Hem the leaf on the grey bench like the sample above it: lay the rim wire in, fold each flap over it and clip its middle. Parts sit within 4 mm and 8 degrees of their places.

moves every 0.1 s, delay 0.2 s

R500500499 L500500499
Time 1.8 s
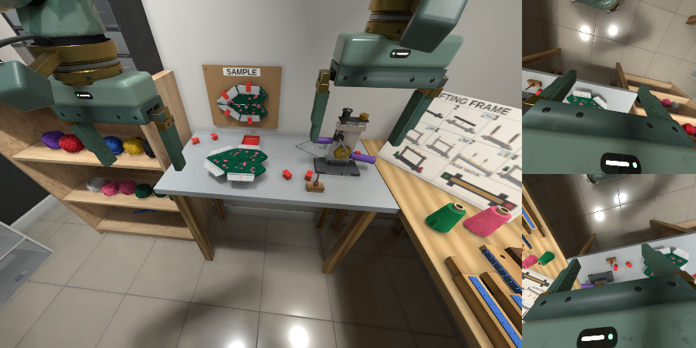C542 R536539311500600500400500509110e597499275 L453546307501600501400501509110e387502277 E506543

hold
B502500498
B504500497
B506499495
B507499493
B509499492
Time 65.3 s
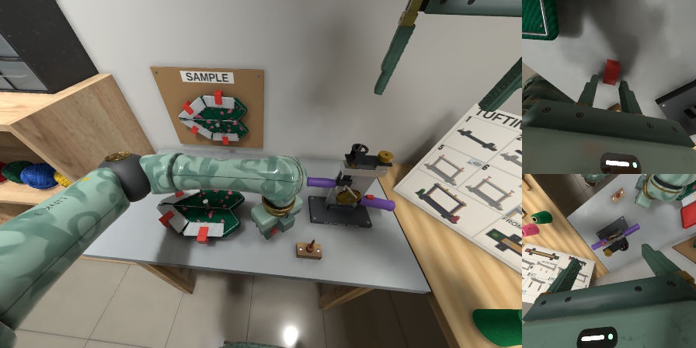C546 R556527310500600500409500540110e607494264 L510615305500600499584500554038e437562308 E505547

hold
hold
L500499500501500500462
hold
L500499499500500500500
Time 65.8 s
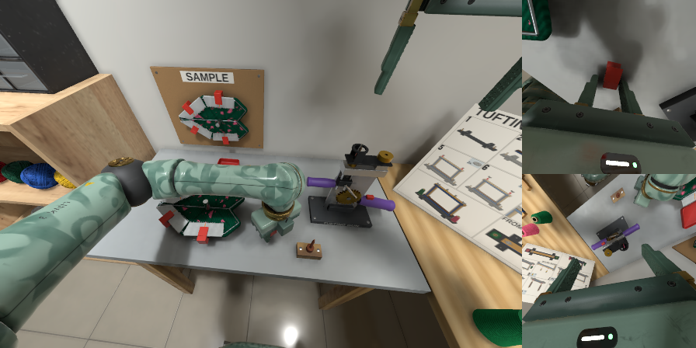C546 R556527310500600500409500540110e607494264 L510618305500600500584500554038e436565307 E505547

hold
hold
hold
L500495500
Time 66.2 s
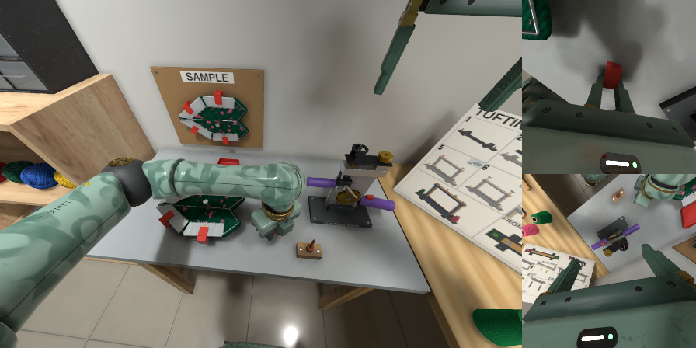C546 R556527310500600500409500540110e607494264 L510618305500600500584500554021e437565307 E505547

L500490500
L500484500
L500481500500498500500
L498480501500491500500e499486504
L496480503500484500500
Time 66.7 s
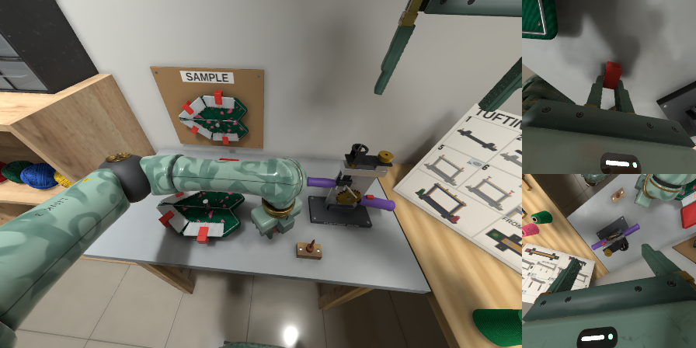C546 R556527310500600500409500540110e607494264 L510614305500600500584500554021e437562308 E505547

L492479507500477500500
L488478511500472500500
L484480514500470500500
L482482516500469500500
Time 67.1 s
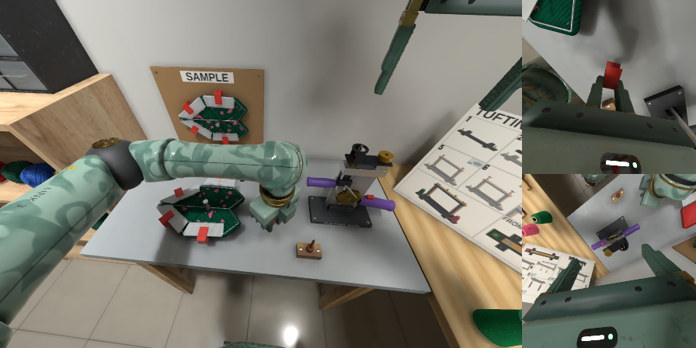C546 R556527310500600500409500540110e607494264 L508606307500600500570500571021e435554310 E505547

L481484518500469500500
L480486519500470501500
L479487519500469501500
L479489519500469500500e482488496
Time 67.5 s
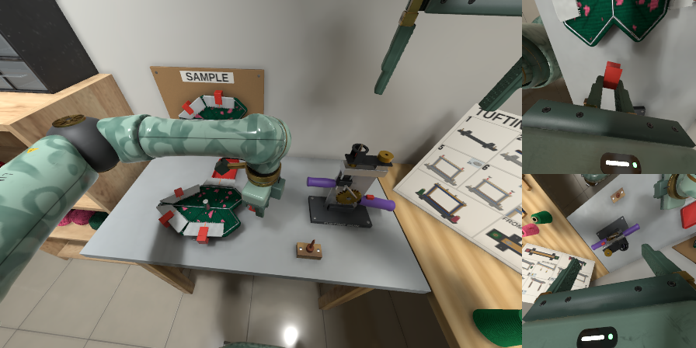C546 R556527310500600500409500540110e607494264 L501598313501600500532500595021e428544310 E505547

L479491519500470500500e483491496
L479492519501470500500
L479493520501470500500
L479493520500470500500
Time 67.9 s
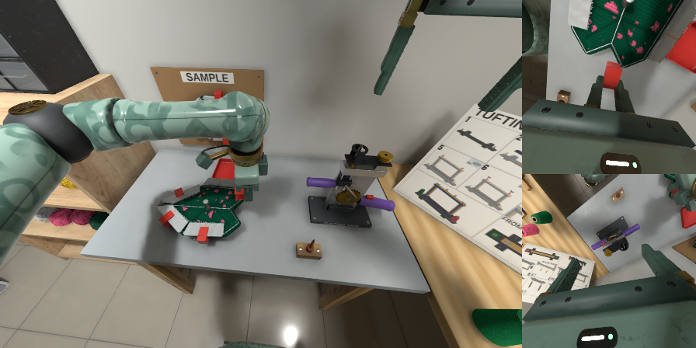C546 R556527310500600500409500540110e607494264 L492593322500600500487500599021e420539309 E505547

L478495520500469500500
L478497520501469501500
L478499520501470501500
L478501520500470500500
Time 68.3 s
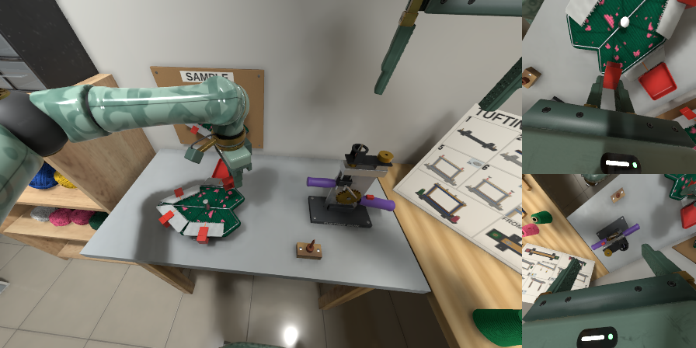C546 R556527310500600500409500540110e607494264 L483591331500600500445500583021e414534307 E505547

L478504520500470500500
L479508519501470500500
L482513516501471500500
L486516512501473500500
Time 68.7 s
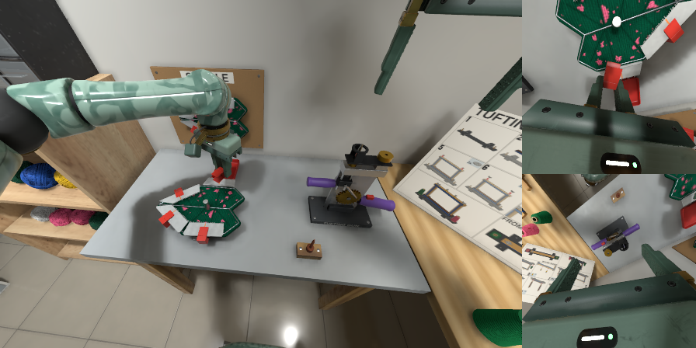C546 R556527310500600500409500540110e607494264 L473592340500600500414500551021e410532305 E505547

L492514507501480500500
L497510503500488500500
L499505501500494500500
hold
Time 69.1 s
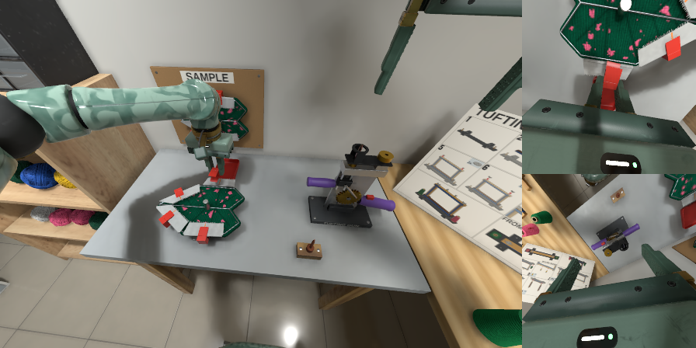C546 R556527310500600500409500540110e607494264 L468598345500600500401500515021e408533304 E505547

hold
hold
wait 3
L504500510506500499500
L508501521513500499500
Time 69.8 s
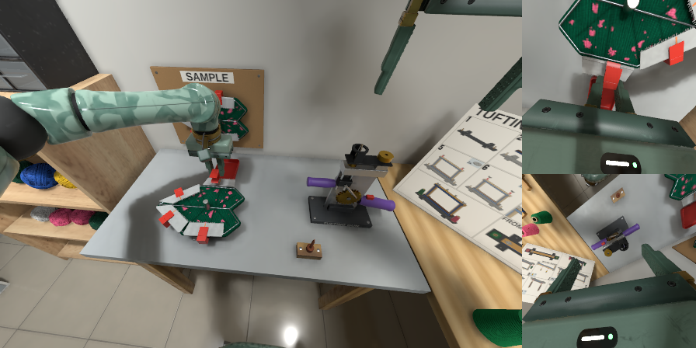C546 R556527310500600500409500540110e607494264 L467599346500600500400500510021e408534304 E505547

L507503525517500499500
L504505524519500498500
L501509521520500498500
L501512515520500498500
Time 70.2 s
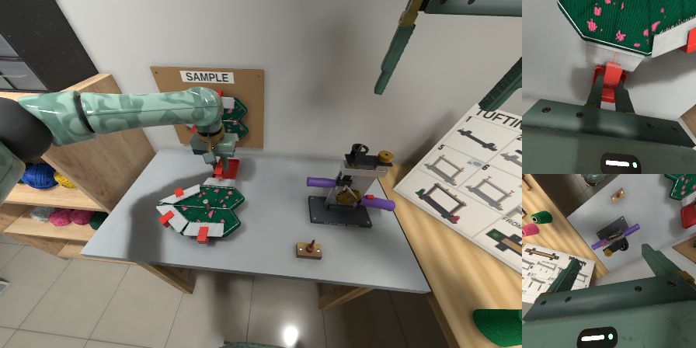C546 R556527310500600500409500540110e607494264 L470600353501599515400499509021e409535305 E505547

L501513508519501498500
L500512500516501498500
L500510495510500498500
L500508492
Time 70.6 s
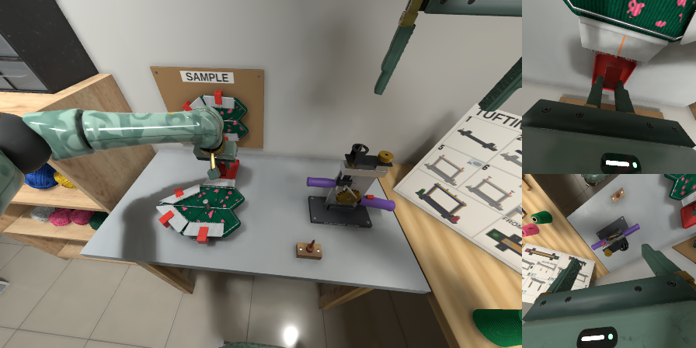C546 R556527310500600500409500540110e607494264 L470605360503591541400499510021e405541303 E505547

L499505488
L498500487
L499491490
L500484495
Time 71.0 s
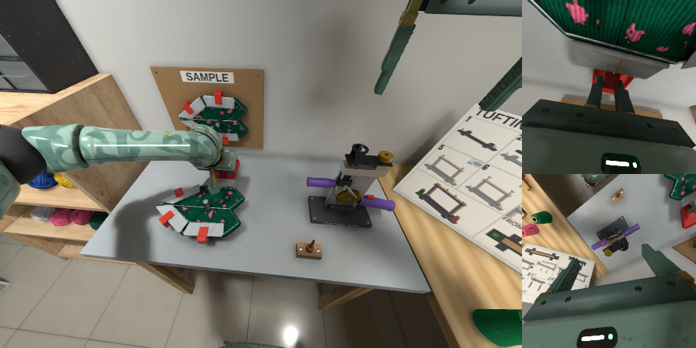C546 R556527310500600500409500540110e607494264 L470608357505587549400500509021e402544301 E505547

L500483494
L499485491
L498490488
L499496486
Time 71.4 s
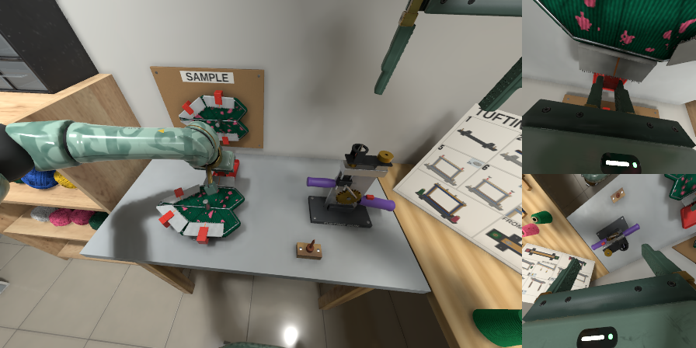C546 R556527310500600500409500540110e607494264 L470603353505587549400500510021e400541301 E505547

L499501487
L499504490
L499506494
L500507497
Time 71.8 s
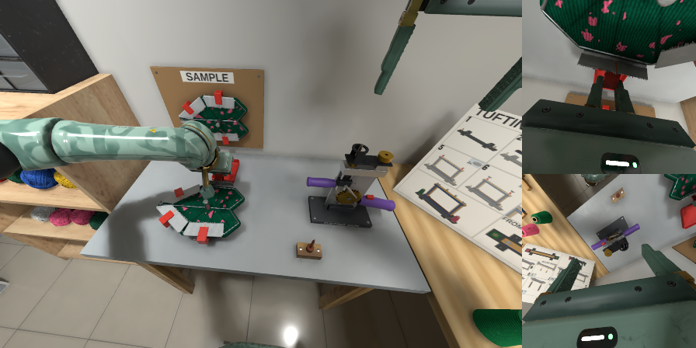C546 R556527310500600500409500540110e607494264 L469601348505587549400500510021e398540299 E505547

L500508499498500500500
L500508499496500501500
L500507499492500501500
L499506499488500501500
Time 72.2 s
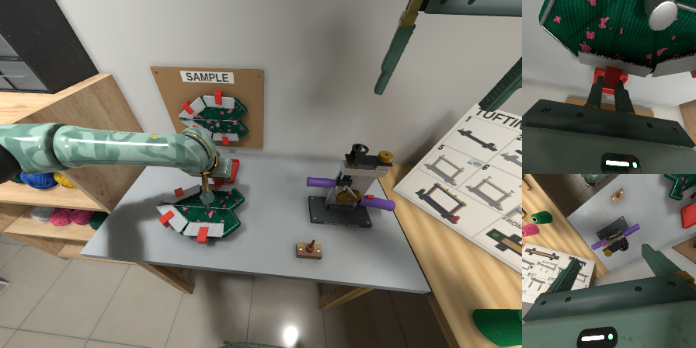C546 R556527310500600500409500540110e607494264 L469604347505588548400500509021e398541299 E505547

L499506499486500502500
L499506499485500502500
L499506498485500502500
L500505498485500502500
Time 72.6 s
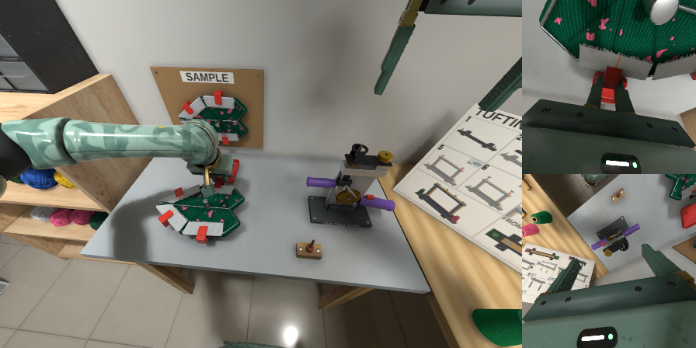C546 R556527310500600500409500540110e607494264 L469607347503594533400500509021e401540301 E505547

L500505498486500502500
L500504497487500501500
L500503497489500501500
L500502496492500501500
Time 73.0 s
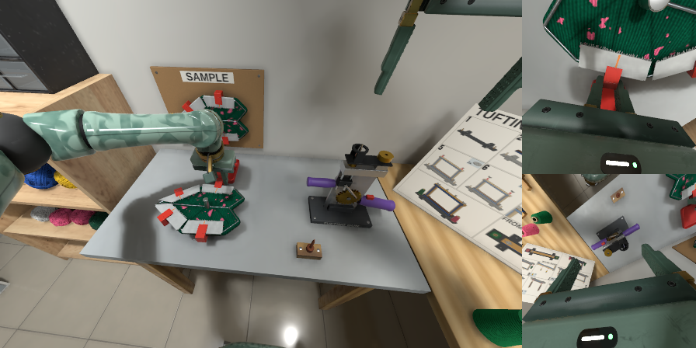C546 R556527310501600500409500540110e607494264 L469609346501599512400500510021e406540304 E505547

L500501496
L499501495
L499501495
L499501496500500500500
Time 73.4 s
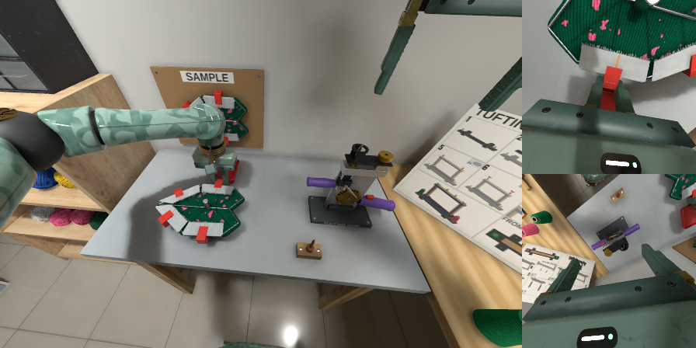C546 R556527310500600500409500540110e607494264 L469609345500600499400500510021e409540305 E505547

L499501497
hold
hold
hold
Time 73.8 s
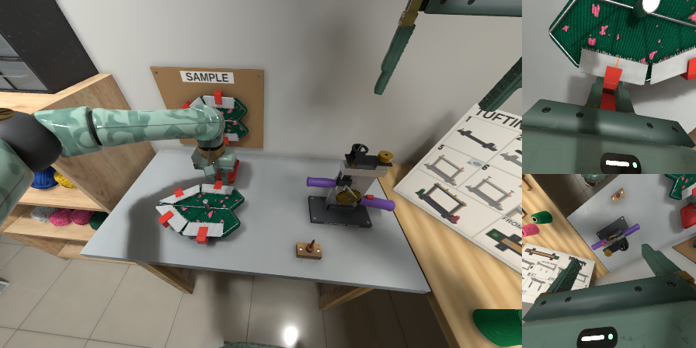C546 R556527310500600500409500540110e607494264 L469609343500600499400500509021e408540305 E505547

hold
L500501499500500500517
hold
hold
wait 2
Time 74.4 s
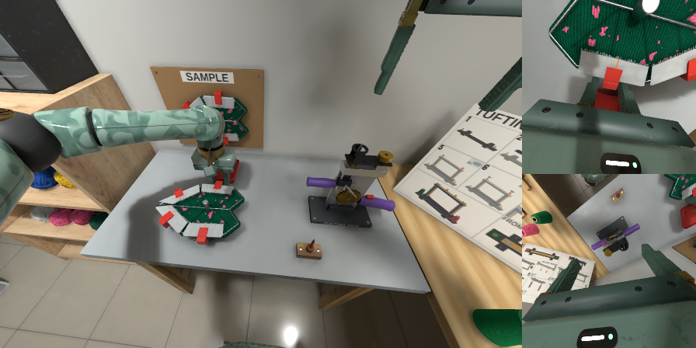C546 R556527310500600500409500540110e607494264 L469610343500600499400500509038e408540305 E505547

hold
L500494501
L500488502
L500482502
L500478502
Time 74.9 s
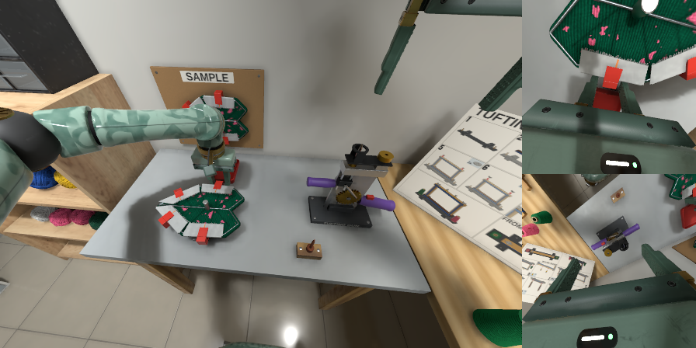C546 R556527310500600500409500540110e607494264 L469608343500600499400500509038e408540305 E505547

L500473501
L500469500
L500460499501500500500
L500452498
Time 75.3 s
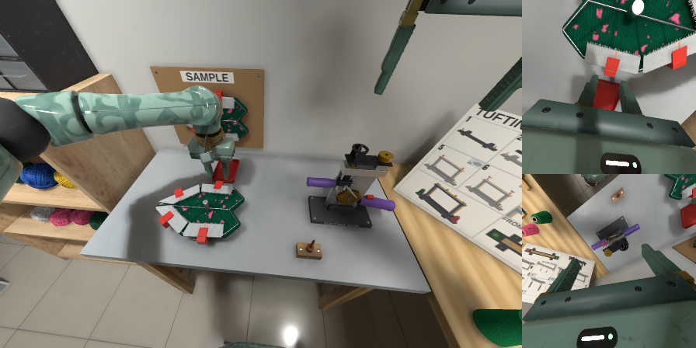C546 R556527310500600500409500540110e607494264 L469598344500600499400500509038e408535305 E505547

L500452497
L500457497
L500470498
L500481499
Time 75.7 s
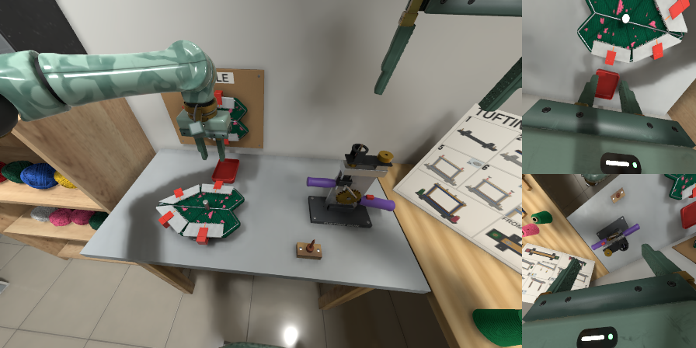C546 R556527310500600500409500540110e607494264 L469579343500600500400500510038e407524303 E505547

L500491499
hold
hold
hold
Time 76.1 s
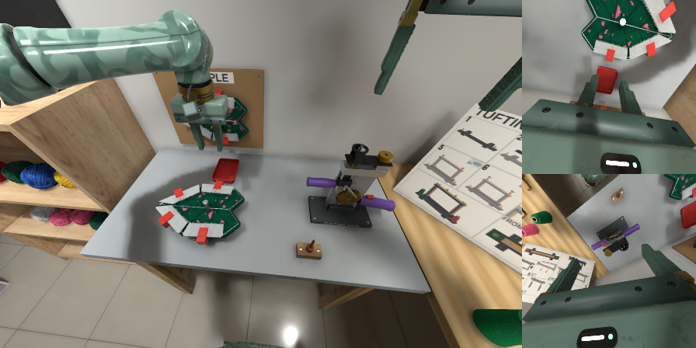C546 R556527310500600500409500540110e607494264 L469572343500600500400500510038e408519302 E505547

hold
hold
hold
hold
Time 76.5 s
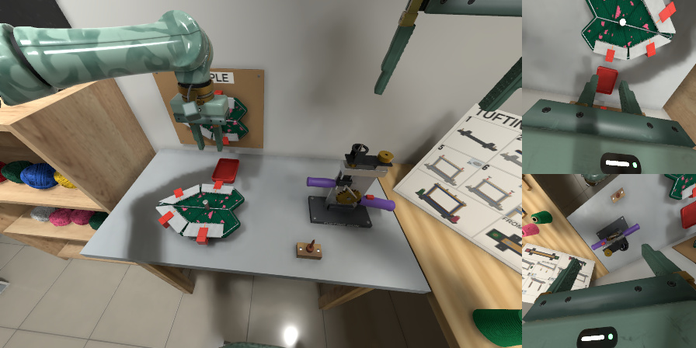C546 R556527310500600500409500540110e607494264 L469572343500600500400500510038e408519302 E505547

hold
hold
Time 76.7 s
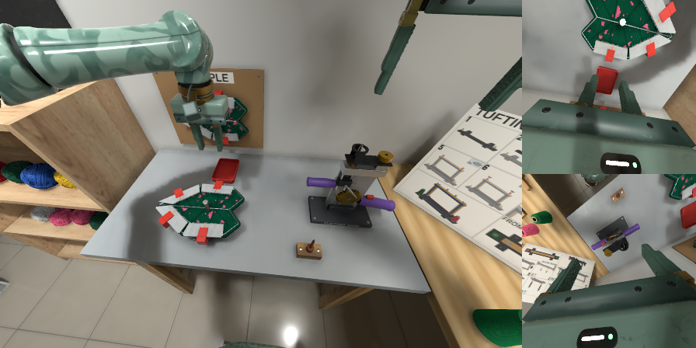C546 R556527310500600500409500540110e607494264 L469572343500600500400500510038e408519302 E505547

hold
hold
hold
hold
hold
hold
hold
hold
hold
hold
L500499499
done
